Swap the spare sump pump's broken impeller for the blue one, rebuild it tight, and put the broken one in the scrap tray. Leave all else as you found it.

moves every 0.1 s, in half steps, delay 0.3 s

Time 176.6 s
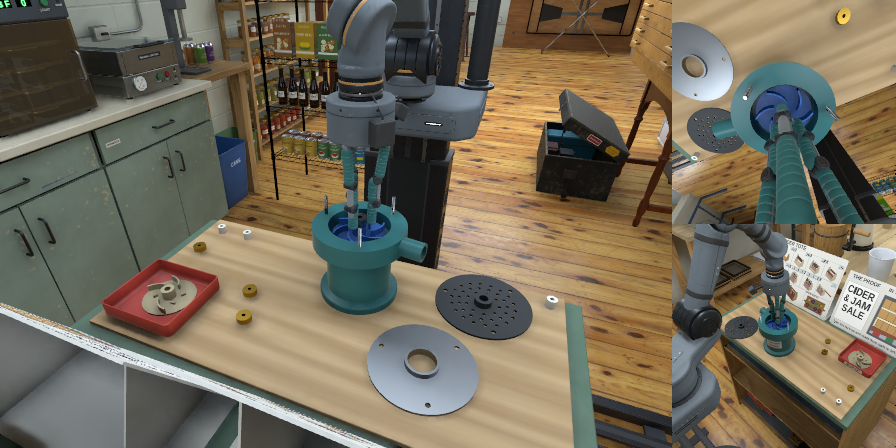C531 R508586399500600500402500518024e525473440

R500500500500618498500
R500500500500618498500
R500500500500620500500
R500500500500620500500
R500500500500618500500
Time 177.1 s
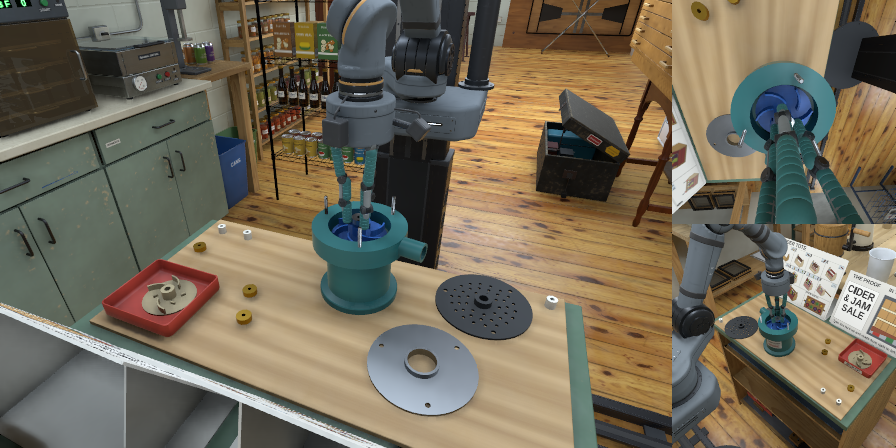C531 R508586399500600500472500596024e528474440

R500500500500618500500
R500500500500620498500
R500500500500620498500
R500500498500620500500
R500500498500618500500
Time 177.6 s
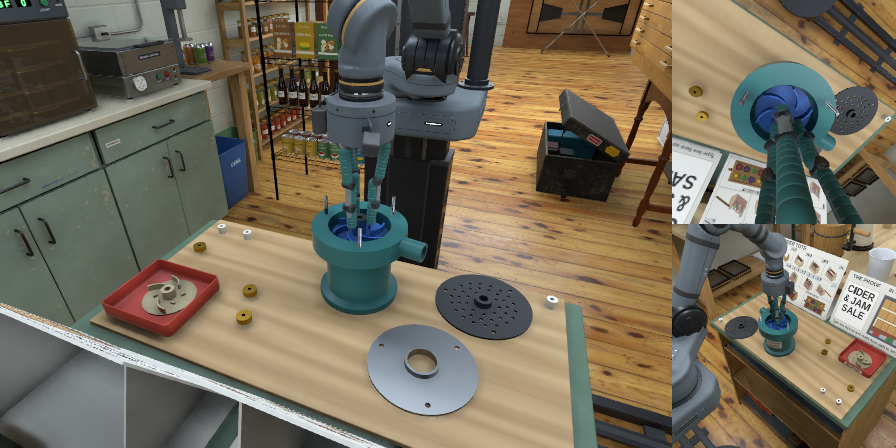C531 R508586399500600500574500567024e531475439

R500500498500618500500
R498500500500610500500
R498500500500570500500
R498500500500526500500
hold
